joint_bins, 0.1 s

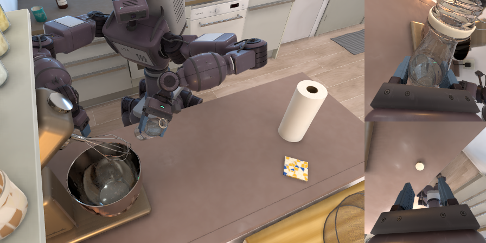R joints 126 26 -80 63 -78 92 -124, 734 104 1041, -1 -1 -100, 15 -99 1, 55. L joints 89 111 -55 129 -114 54 -76, 651 382 1111, 77 3 -63, 45 -72 52, 61. Torso joints 133. Camera 1096 735 1783, -59 -31 -75, -46 89 0

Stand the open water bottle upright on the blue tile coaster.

128 128 128 128 128 128 128 149 124 138 126 130 122 129 133 152 128
